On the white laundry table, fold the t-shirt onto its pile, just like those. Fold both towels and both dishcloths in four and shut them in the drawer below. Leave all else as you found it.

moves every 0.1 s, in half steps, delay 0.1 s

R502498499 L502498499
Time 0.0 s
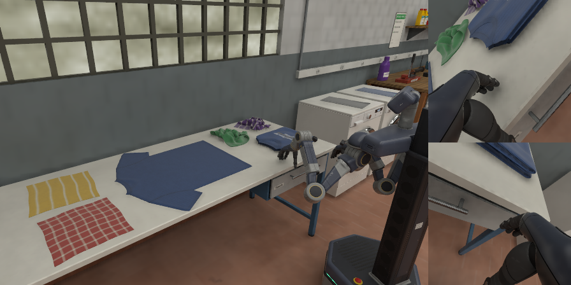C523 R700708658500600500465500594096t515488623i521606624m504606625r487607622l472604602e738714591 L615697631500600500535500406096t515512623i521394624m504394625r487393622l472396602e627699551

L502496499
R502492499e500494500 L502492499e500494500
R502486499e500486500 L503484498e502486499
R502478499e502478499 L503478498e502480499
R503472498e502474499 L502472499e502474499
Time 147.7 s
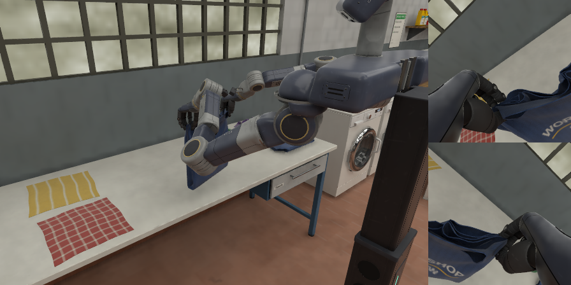C523 R519606572488598512431482570000t514548621i521561627m505552623r488550622l472553609e621549557 L480606536489598513567517428002t517462624i524445626m504445625r488451622l473450609e495593437

B506437516
B507436516
B507435517
B507434517
B507433517
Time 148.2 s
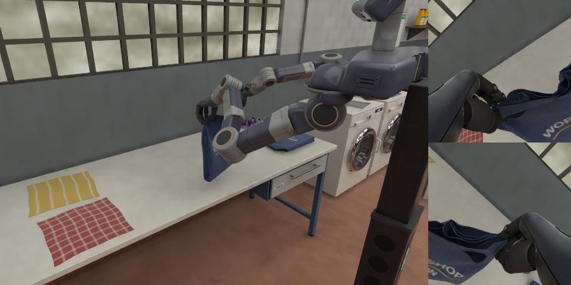C523 R534607594487598511426482565000t514548621i521561627m505552623r488550622l472553609e636549584 L497606555488598512571517432002t516462624i524445626m504445625r488451622l473450609e518593457

B508433517
B507435517
B507437517
B507438516
B506441515
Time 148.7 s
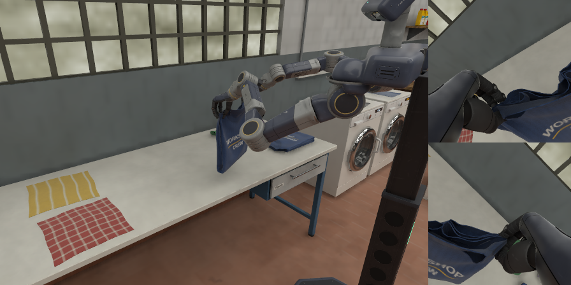C523 R547607616486598510422482560000t514548621i521561627m505552623r488550622l472553609e650549614 L513606576487598511576517437002t516462624i524445626m504445625r488451622l473450609e541593479

B505445514
B505449513
B505453512
B505457511
B504462510
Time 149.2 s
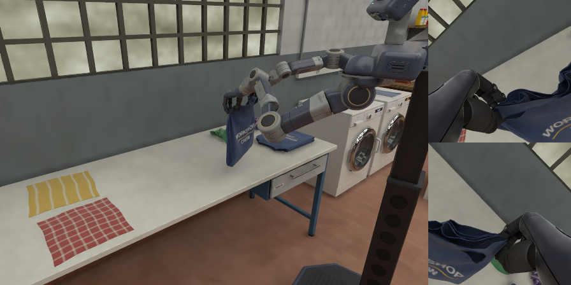C523 R557607635485598510419482556000t514548621i521561627m505552623r488550622l472553609e660549638 L525606593486598511579517441002t516462624i524445626m504445625r487451622l473450609e558593498

B503468508
B503474507
B502480505
L499498494500500500500 B501486504
B501493502
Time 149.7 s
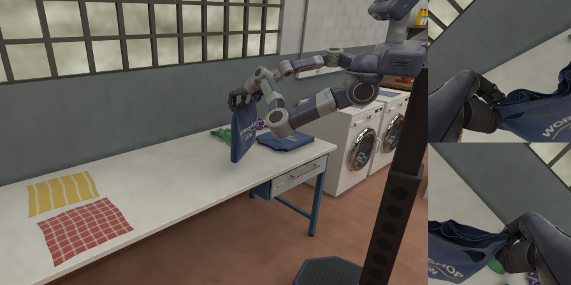C523 R562607645485598509418483554000t514548621i521561627m505552623r488550622l472553609e665549653 L531606602486598510580517443002t516462624i524445626m504445625r487451622l473450609e567593509

L501498495 B500497501
B498495503
B496489507
B495481511
B493474514
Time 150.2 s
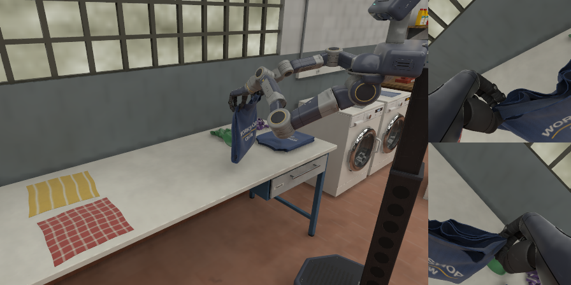C523 R562607644485598509417483553000t514548621i521561627m505552623r488550622l472553609e666549655 L532607601486599510581517444002t516462624i524445626m504445625r487451622l473450609e570593510

B491468518
Ri499475490 B489463521
B488458524
B487453527
Rt506524487l500499500 B486449530
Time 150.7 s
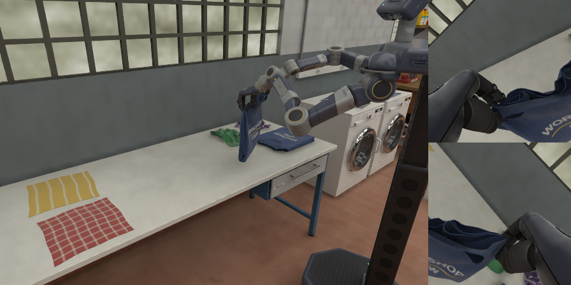C523 R570606649484598508413482546000t514548621i516563627m504551623r488550622l472553609e672549666 L544606603485598509585517451002t516462624i524445626m504445625r487451622l473450609e587593515

B485445532
B484441534
B484437536
B483435537
B483434538
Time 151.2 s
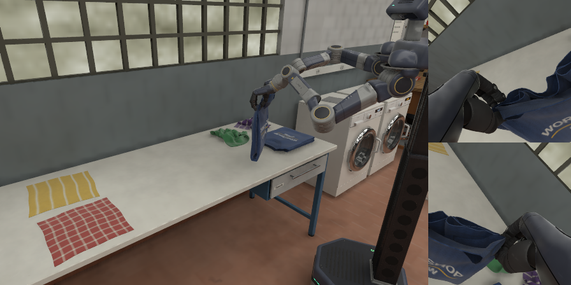C523 R581606656484598506408482534000t514548621i516563627m505551623r488550622l472552609e679549686 L561606607484598507591517462002t516462624i524445626m504445625r487451622l473450609e614593525

B482434538
B482434538
B483434538
B483435538
B483437537
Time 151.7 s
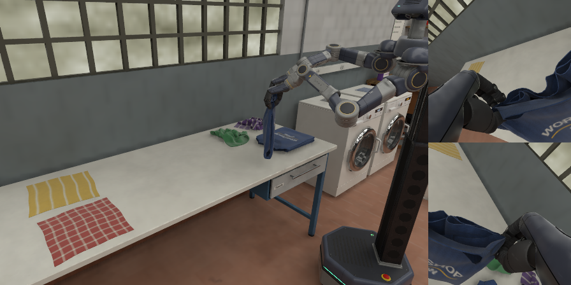C523 R592606666483598503404482520000t514548621i516563627m505551623r488550622l472552609e684549709 L579606614483598505596517476002t516462624i524445626m504445625r487451623l473450609e644593540

B484439535
B485442533
B485446531
B486450528
B488455526
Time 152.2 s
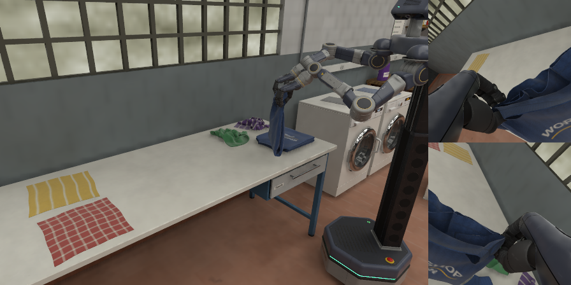C523 R600607676483598501402483508000t515548621i516563627m505551623r488550622l472552609e686549731 L594606623483598502598517489002t515462624i524445626m504445626r487451623l473450609e669593558

B489460523
B490466520
B492472516
B494478513
B495484509
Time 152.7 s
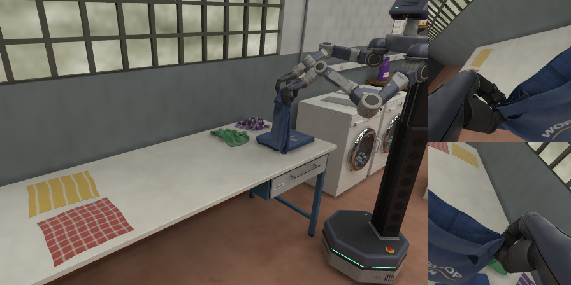C523 R604607682482598500402482500000t515548621i516563627m505551623r488550622l472552609e686549745 L603606629483598501598517496002t515462624i524445626m504445626r487451623l473450609e683593571

B497491505
hold
hold
hold
hold
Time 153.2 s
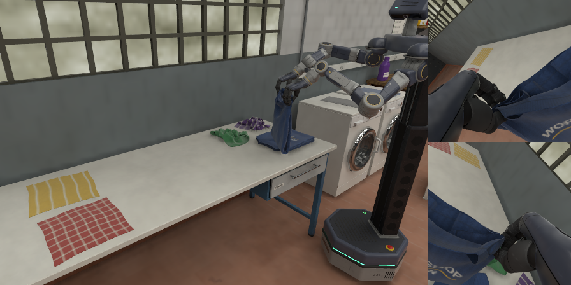C523 R605607683483598500402483499000t515548621i516563627m505551623r488550622l472552609e686549748 L604606630483598501598517498002t515462624i524445626m504445626r487451623l473450609e686593574

hold
hold
hold
hold
hold
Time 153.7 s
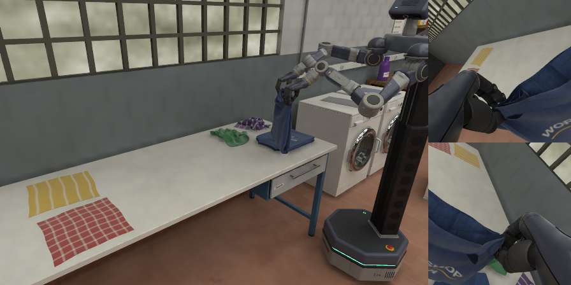C523 R605607683482598500402482499000t515548621i516563627m505551623r488550622l472552609e686549748 L604606630483598501598517498002t515462624i524445626m504445626r487451623l473450609e686593574

hold
hold
hold
hold
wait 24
R504498502500502500500 L504498502500502500500
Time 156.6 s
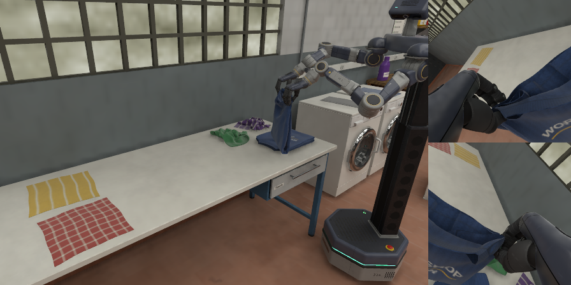C523 R605607683483598500402483499000t515548621i516563627m505551623r488550622l472552609e686549748 L604606630483598501598517498002t515462624i524445626m504445626r487451623l473450609e686593574

R506498506 L508500505
R507496512 L511498510500500500500
R508494516500498500500 L514498515500498500500
R511494522502496499500 L520496521500496500500
R513496525502494499500 L524494528500494500500
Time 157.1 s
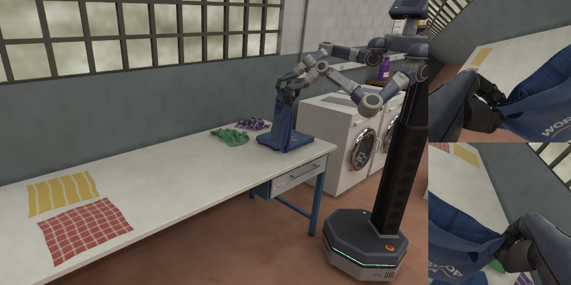C523 R606606686483599500401483498000t515548621i516563627m505551623r488550622l472552609e687549750 L606606632483599501598517498002t515462624i524445626m504445626r487451623l473450609e686594575

R513496529500492500500 L526494531499492498500
R515494536499492498500 L528494534499492498500
R517494539499490498500e529492532 L531494540500492500500
R516494542500490500500 L535494542500492500500
R517494543500490500500 L537494545501490497500
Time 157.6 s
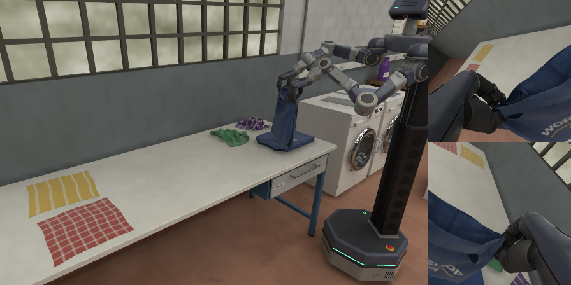C523 R609605695484599499402484491000t515548621i516563627m505550622r488550622l472552609e694548758 L613605642483599499598517505002t515462624i524445626m504445626r487451623l473450609e683594581

R520492544499490498500 L539494549501490497500e483488538
R520492549501488497500 L540492550499490498500
R521492550502488499500 L541492552499488498500
R522494552500488500500e541496529 L543494556501488497500
R522494552499486498500e544502530 L546494556501488497500
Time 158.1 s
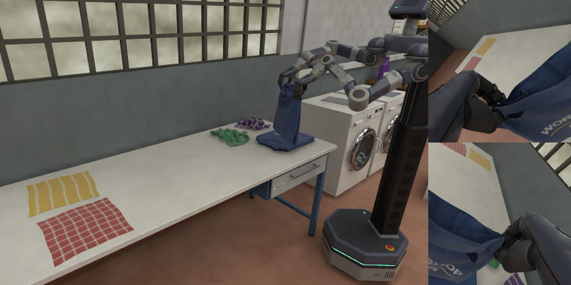C523 R614604708485599497403485480000t515548621i516563627m505550622r488550622l472552609e705548767 L624604656485599498598515515002t515462624i524445626m504445626r487451623l473450609e680591592

R523496554501486497500e543510528 L547496558499488498500
R523498554501486497500e541514524 L545498559500488500500
R523498554501486497500 L546498561502488499500
R523496554502486499500 L548498560501488497500
R523498554502486499500 L548498560501486497500
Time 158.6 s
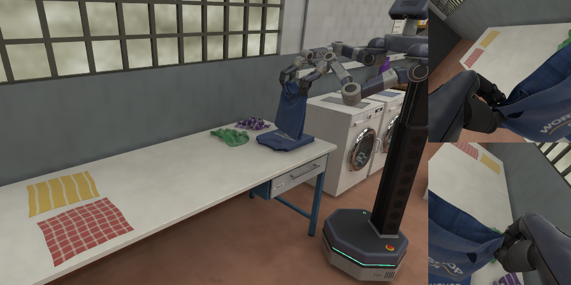C523 R620603724488599496406487467000t515548621i516563627m505550622r488550622l472552609e717550775 L636603674487599497596513526002t515462624i524445626m504444626r487450623l473450609e678589610

R523498554501486497500 L547498562501486497500e502468564
R525498553501486497500 L548498564501488497500e488432549
R524498551502484499500 L546498561500488500500e488418549
R523498549502486499500 L544496557502488499500e499428557
R523498549502486499500 L544496557501488497500e513444564
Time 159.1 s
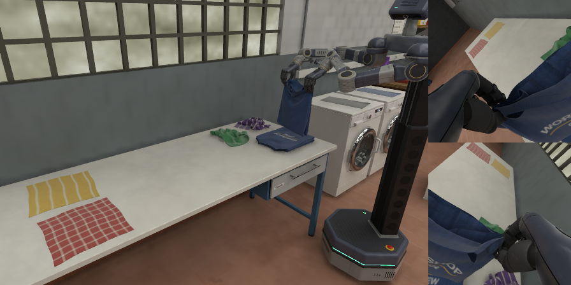C523 R626603740490599495412488455000t516548621i516563627m505550622r488550622l472552609e727557779 L649604691489599495592512538003t515462624i524445626m504444626r487450623l473450609e677577626

R524498546502486499500 L542496557501488497500e523458565
R523498545502488499500 L542498557502488499500e530466564
R522498543501488497500 L539498553502490499500e535476565
R519496540501488497500 L537498550502490499500e540486562
R517496536502490499500 L535498546502490499500
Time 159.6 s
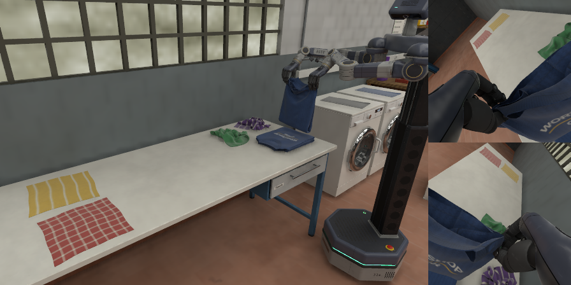C523 R632603753492599494418490444000t516548621i516563627m505550622r488550622l472552609e733562780 L659603708491599495587510548003t514462624i524445626m504444626r487450623l473450609e684565644

R518498533502490499500 L533498543502492499500
R519498531500490500500 L531496540502492499500
R518498529500492500500 L529496536502492499500
R516498526502494499500 L526498531500494500500
R512496520502494499500e496492500 L523500526500496500500
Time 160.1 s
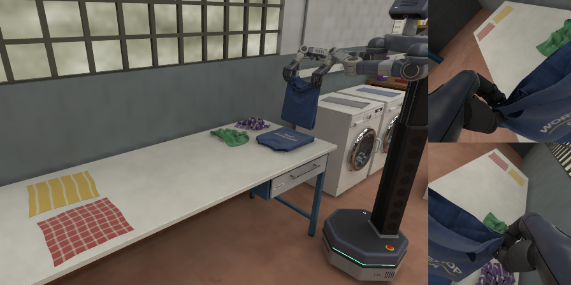C523 R636603763492600494423490437000t516548621i516563627m505550622r488550622l472552609e735564781 L668603720493600495583509555003t514462624i524445626m504444626r487450623l473450609e696563658

R509496515502494499500 L518498522502496499500
R507498512502496499500 L515496517503496501500
R506498506 L512498509
R507498503500498500500 L508500502500498500500
L504498500
